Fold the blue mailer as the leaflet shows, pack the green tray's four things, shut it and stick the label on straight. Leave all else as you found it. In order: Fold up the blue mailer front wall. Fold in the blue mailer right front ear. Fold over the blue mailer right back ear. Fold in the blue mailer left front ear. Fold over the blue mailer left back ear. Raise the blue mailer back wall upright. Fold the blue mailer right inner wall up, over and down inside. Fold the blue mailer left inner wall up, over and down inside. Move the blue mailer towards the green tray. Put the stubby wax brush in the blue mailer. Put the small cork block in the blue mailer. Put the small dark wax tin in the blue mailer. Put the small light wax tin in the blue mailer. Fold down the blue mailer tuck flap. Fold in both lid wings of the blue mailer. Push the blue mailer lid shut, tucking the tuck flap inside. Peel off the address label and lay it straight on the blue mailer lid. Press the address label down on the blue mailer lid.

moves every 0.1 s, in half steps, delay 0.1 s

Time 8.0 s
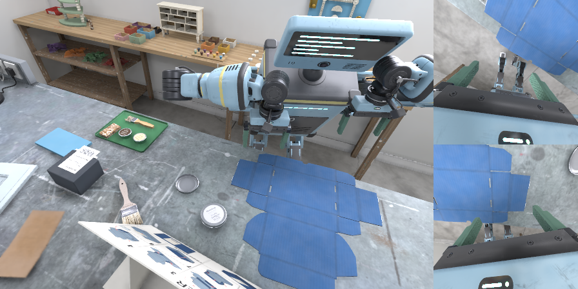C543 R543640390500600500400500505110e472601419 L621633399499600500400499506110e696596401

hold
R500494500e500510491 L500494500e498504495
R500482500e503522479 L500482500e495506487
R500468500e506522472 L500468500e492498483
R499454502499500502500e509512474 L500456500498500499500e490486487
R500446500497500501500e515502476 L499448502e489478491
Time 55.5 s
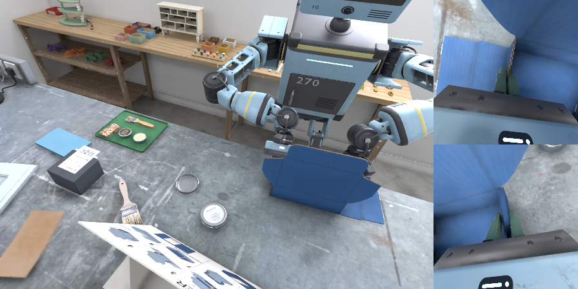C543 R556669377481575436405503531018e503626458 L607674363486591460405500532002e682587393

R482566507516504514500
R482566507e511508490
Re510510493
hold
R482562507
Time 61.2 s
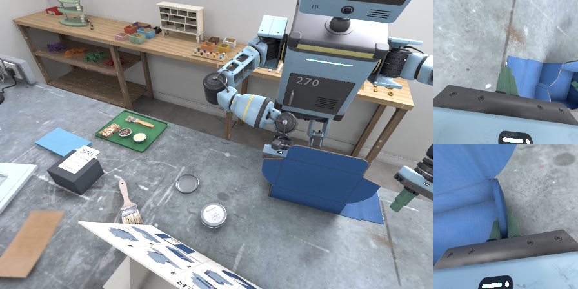C543 R555674378481579442405500531009e504627458 L642668349457585470411466531000e726595406

R497512501495502487500 L496512500500498500500
R497512501493500482500 L494518504500496500500
R497512501492500479500 L494520504
R497512501492500483500 L487514505500498500500
L474506508
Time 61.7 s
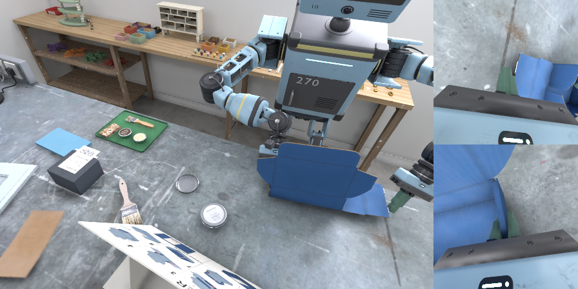C543 R554674378493579439406516531009e500629463 L640672350457585469411466530000e725596405

R497512501499500502500 L467494510
R500512500503500512500 L473488508
R503512499505500518500 L470480509e482484492
R504512500505500519500 L463474510
R502512501504500515500 L452464514497498501500
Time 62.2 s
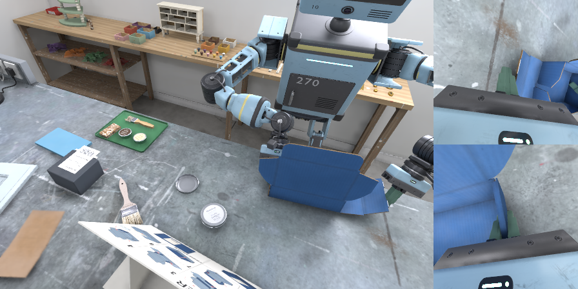C543 R554674378485579441405506532009e502628461 L634668352457585469411466529000e722594403

L442454518489494504500
R500512500499500502500 L431450522480494500500
L426452524474494491500e436464481
L421464526472494483500e410462476
Re498500499 L419478525471494481500e393470475
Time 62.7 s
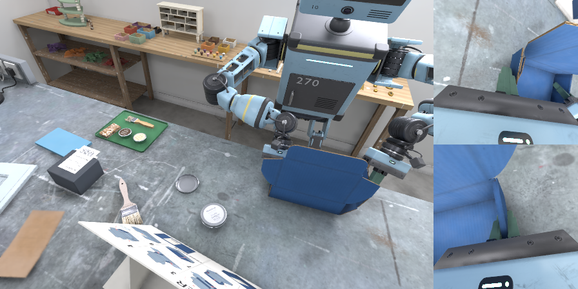C543 R554674378481579442405500531009e504627458 L617657358462581455408474530000e711587399

L435494519477494488520e412490481
L463504504489498500500e458504490
L486516496500500509540
L493522497505502518531
L490530502505502518526
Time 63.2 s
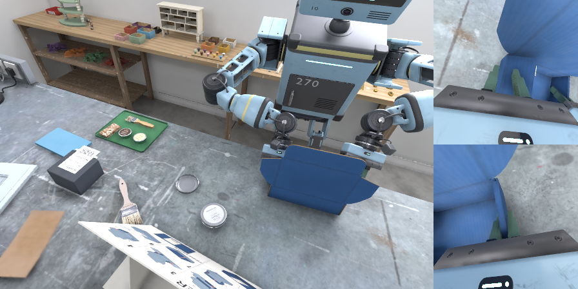C543 R554674378480579443405500532009e504627458 L606657360465576445407479530043e697586395

L485534504504500511500
L481532505
L481526505
L488528503499500488490
L496532500492500468500e434488495
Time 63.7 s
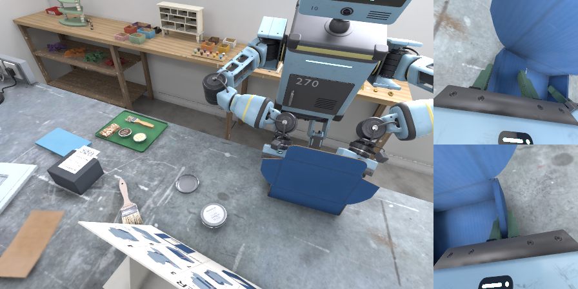C543 R554674378480579442405500532009e504627458 L602663362462575446408474530054e695592394

L502536496486500457486e420482498
L506536496487500459500e421490500
L507538499491502465490
L518536495495500472490
L512530497497500481490
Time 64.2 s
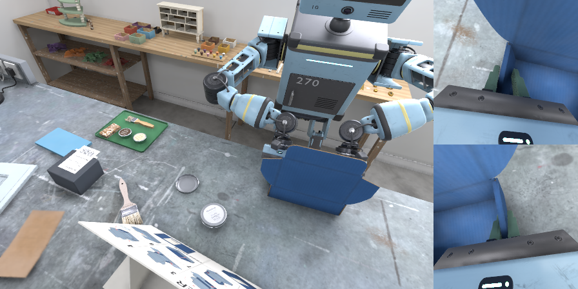C543 R554674378480579443405500532009e504626458 L604670361488576437406511531028e677588393

L512528497500498489490
L512528497504498500490
L510528498509496510500
L508528497512496518490
L508526497511496520490
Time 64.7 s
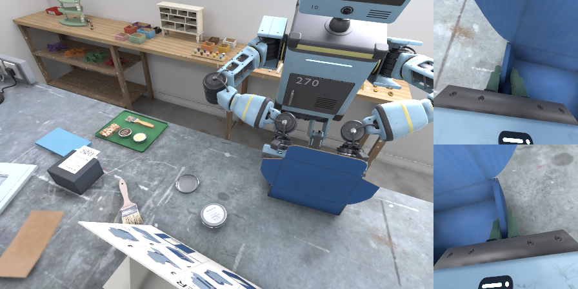C543 R554674378481579442405500532009e504626458 L604670361479576439405501533020e683590393

L510530498509496510490
L507540499502496495491e484512497
L507548499500496485494
L508554497
L512558497505498489492
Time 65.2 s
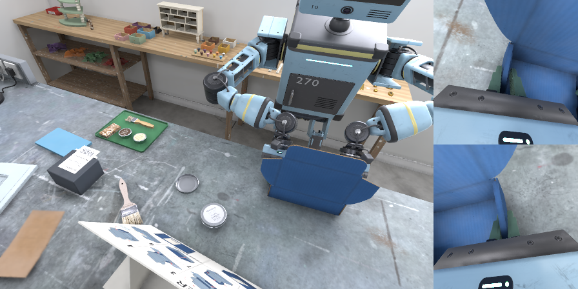C543 R554674378481579442405500532009e504626458 L604670361478575438405498532019e684591393

L515558496504498486500
L515556496505496485500
L515552496504494486500
hold
hold
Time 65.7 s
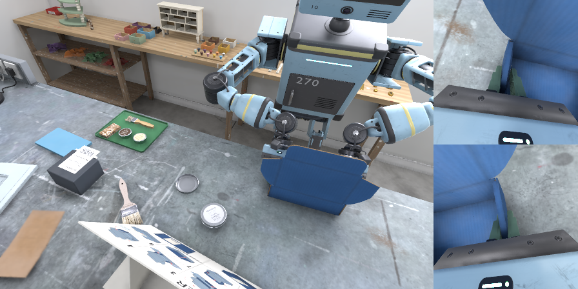C543 R554674378481579442405500532009e504627458 L604672361479576438406501533018e683591393

L512548497504494491500
L510544498506494496500
L508542497507494499500
hold
hold
hold
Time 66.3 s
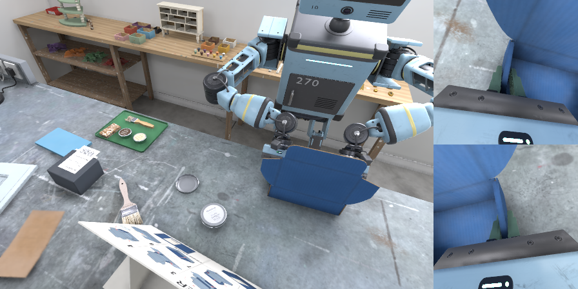C543 R554674378480579443405500532009e504627458 L604672361478576439405498532017e684592392

L507542499505496493510
L507542499505496493509
hold
hold
L502512490496498489474
L504498491492498474500
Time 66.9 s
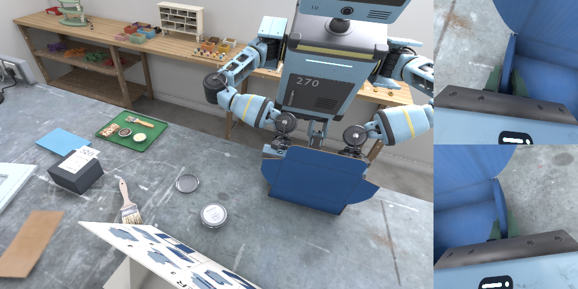C543 R554674378481579442405500532009e504627458 L605674362480578441405500532022e682592392

L507492490489496471500e447480505
L503496493490496478500e456484505
L500502496496496494500
L496504498500496509500
L497504497503496517500
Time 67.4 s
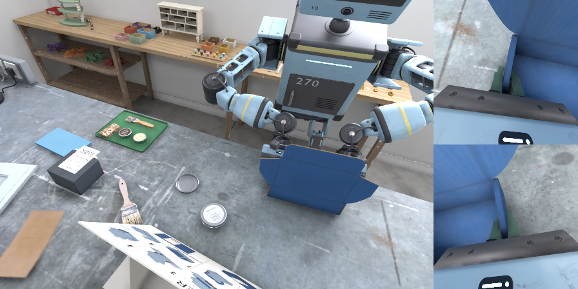C543 R554674378482579442405502532009e503627458 L606673361485578439406507533011e681590393

L497502497505494519500
L498504495502494514500
L497510497497496501500
L496516498496498494510
L499520497497498497504e483506499
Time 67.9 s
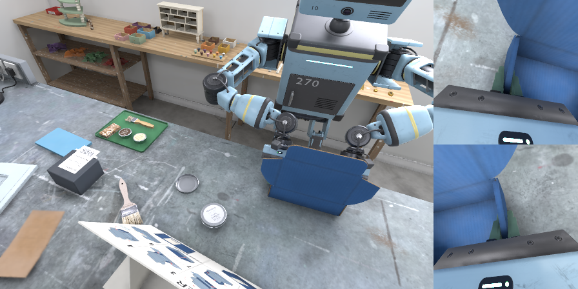C543 R554674378480579442405500532009e504626458 L606674361479578441405499532009e684593392

L502526496497496497500
L503524497495496491500
L503526497496496489500
hold
L501524498
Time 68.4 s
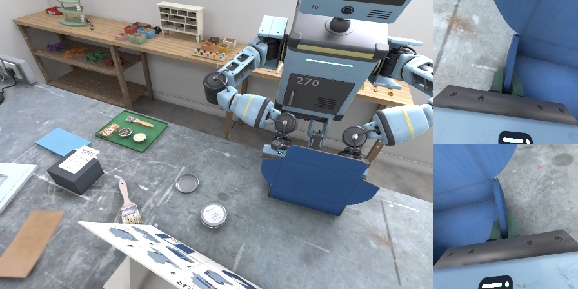C543 R554674378480580443405500533009e504626458 L606675361483579440405504532014e681592392

hold
L499522497497498503487
L495518498497498507500
L495514498497496507500
hold
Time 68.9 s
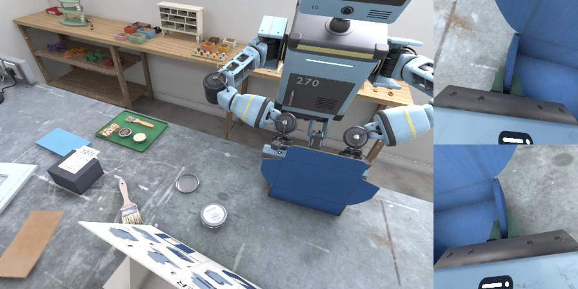C543 R554674378480580443405500533009e504626458 L606675361480579442405500532010e683593392

hold
hold
R501498494496496500519 L499508497
R499478488495496502523 L499502497
R497438488 L498500499
R496412498497496501523
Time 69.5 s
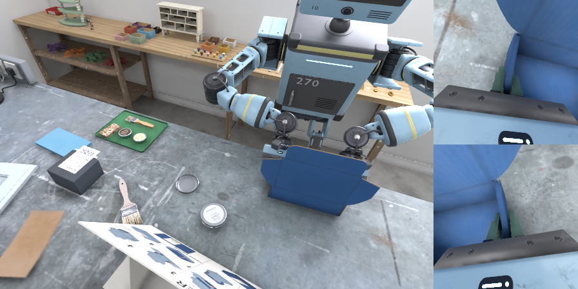C543 R554671376480578441405500531031e504624457 L605675361480578441405500531009e683593392

R491410516509486504500e480444506 L503502499
R479428532522474510522e473440516 L503500499
R470442548532460512500e468442527 L503486499500500500500
R463450558539452515527 L502468496
R461454564543450517500 L502456495e510466507
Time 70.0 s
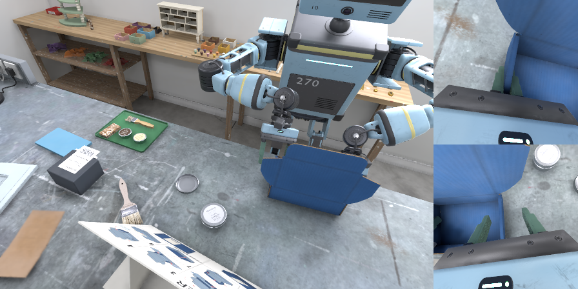C543 R549650384487586451401489508075e496609462 L606672361481578440405500531009e684591393

R461454564543450517528 L504454491
R459454563541450516500 L506454485
R462458557537454514500 L505458483
R475472537526470509500 L503474488
R489490515514488504500 L502490495500502500500
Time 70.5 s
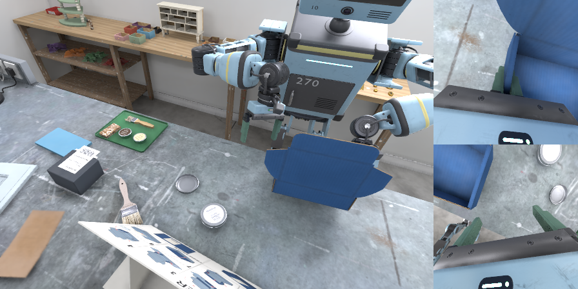C543 R538638400488597478411480460110e493600467 L607660357481578440405500531009e687584394

hold
R500502500
hold
hold
hold
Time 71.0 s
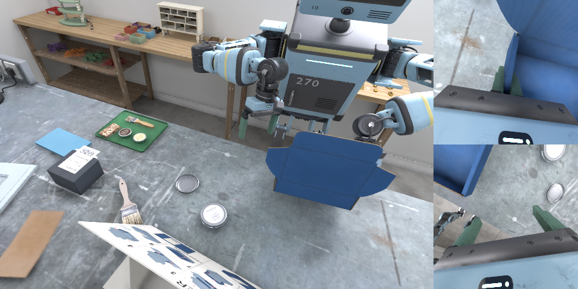C543 R538637401488597481412481457110e493600467 L607660357480578440405500532009e688584395

hold
hold
L500502500
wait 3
B500499500
B500497500
B500493499
L497500501 B499489498
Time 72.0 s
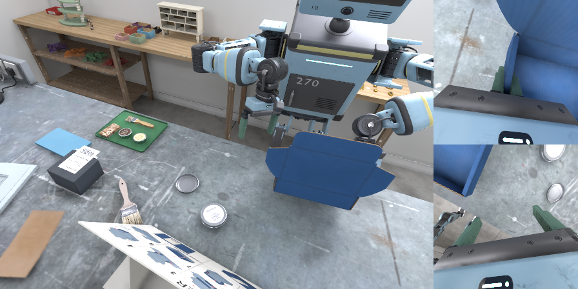C543 R537637401488597481412481457110e492600467 L606660357480578440405500532009e686584395

B499486498
B499483497
B499480497
B498476496
B498474496
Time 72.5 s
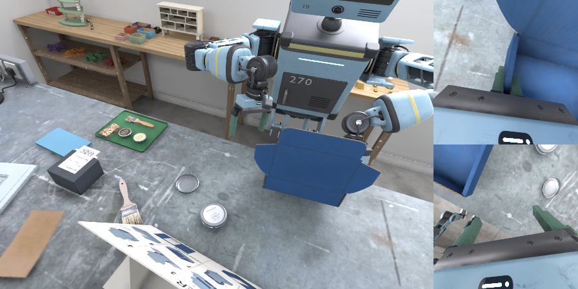C543 R528637405487597481411481458110e482600473 L597660361480578440405500533009e676584398

B498471496
B498469496
B497467495
B497465494
L499500502 B497463494
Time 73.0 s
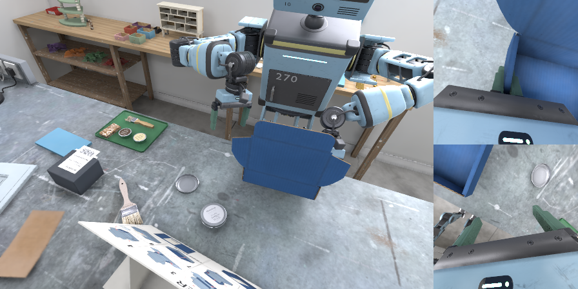C543 R511637413487597482411481460110e466600482 L579660368479578441406500534009e658584404

B497462494
B497462494
B497461494
B497460494
B497460494
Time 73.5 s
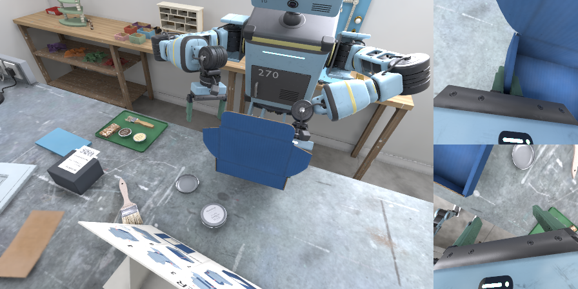C543 R490637424487597482410481462110e446600494 L557660377477578441407500536009e636584411

B497461494
B498462494
B498463495
B497465495
B497466495
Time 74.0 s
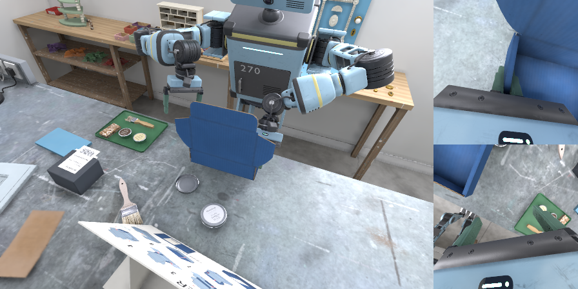C543 R469637435486597482409481463110e427600505 L535660386476578442408500538009e616584419

B498468495
R500500500 B498470495
B498473496
B498475496
B498478497
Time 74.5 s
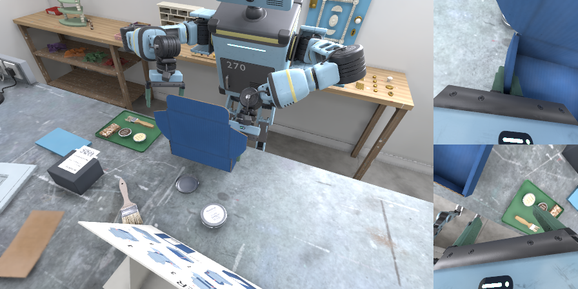C543 R452637444486597482408481465110e413600515 L517660394475578442408500540009e600584425

B499482497
B499485498
B499488498
B499492499
B500495499
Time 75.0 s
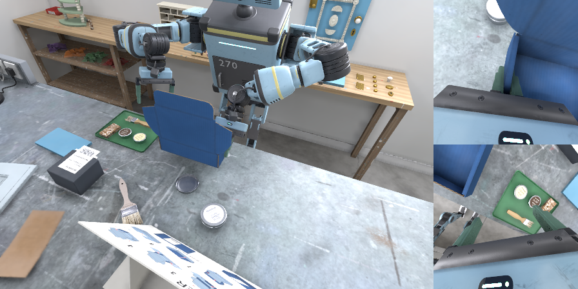C543 R444637449486597482408481466110e406600519 L509660399475578442409500541009e593584428

hold
hold
hold
hold
hold
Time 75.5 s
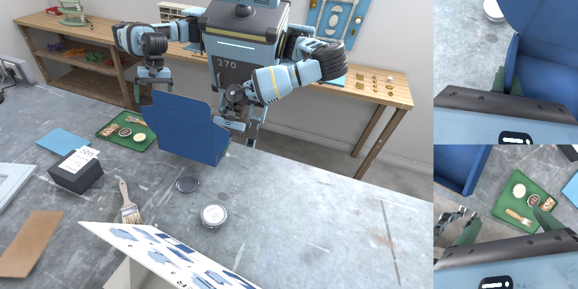C543 R443637449486597483408481466110e405600520 L508660399475578442409500541009e591584428

hold
hold
R488486517505522493500 L500520500
R477474533511544490500 L497540501
R471468542515552487500e492468523 L497552503
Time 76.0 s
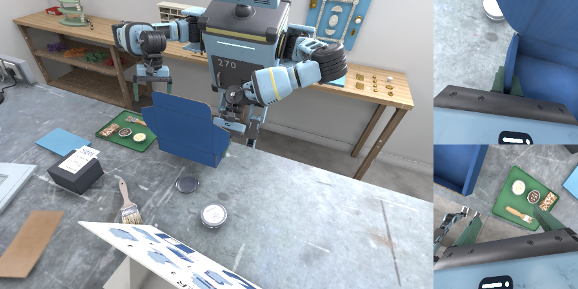C543 R441635453488599488403485480110e404599521 L508664399475578443409500541009e590587428

R471468540513552486500e490464528 L497548501
R473466541513552486500e491462531 L499538502
R473468541515552485500e493464532 L499530502
R475464537513552486500e495460531 L498516499499500502500
R477472533512546488500e493476532 L500518500
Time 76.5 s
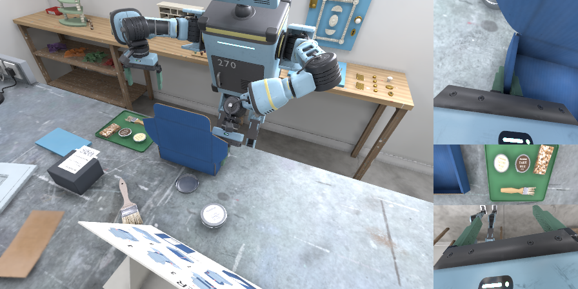C543 R433626463499600504404498528110e402588530 L507674399474578442409500541009e588592427

R486484522508530492500e495492515 L502514501
R494490508503512497500e499494508
hold
hold
hold
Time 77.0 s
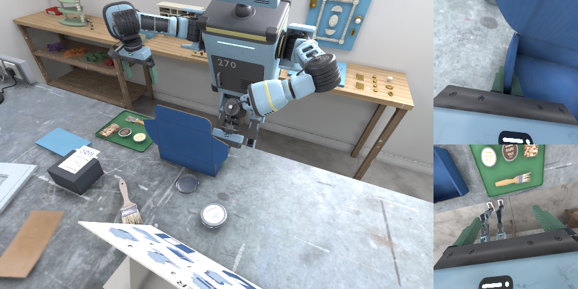C543 R431624466503600508409500541110e402587532 L507675400474578444409499541009e588593427

hold
hold
hold
R500498500
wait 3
R487522501498474499491 L499494497496500500519
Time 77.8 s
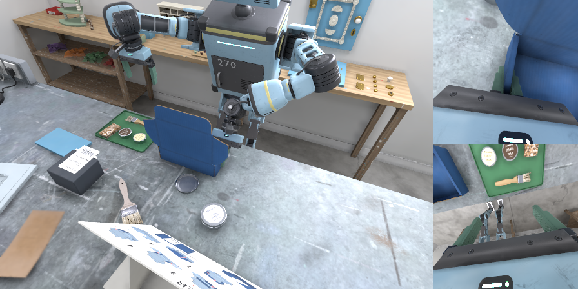C543 R431623466503600508409500540110e402587532 L507675400474578444409499541009e588593427

R475544502496446498482 L499476497497500501523
R468556503496434498500 L498438499497500501500e510460507
R470552504496432498487 L502410501498502499520e517440512
R469554506496432498500 L515416505503512493500e531442514
R470554504494434499491 L533440510508522486517e544452513
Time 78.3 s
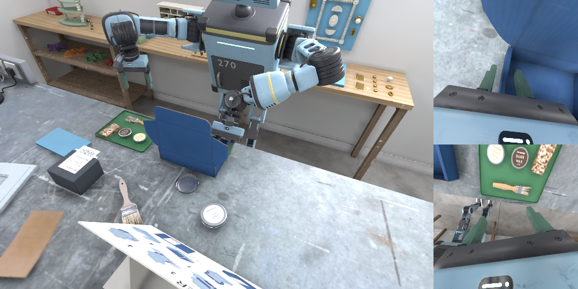C543 R424635467501600507400502491083e399595536 L507661400474578443409501542045e593583429

R470552504494434499500 L546460514511532481500
R470556504496434498491 L557476519515538476519
R469552501496434498500e494520519 L560476518516542474500
R468554503496432500491e494514524 L562478519516544474518
R470552504494434499500 L562478519516542474500
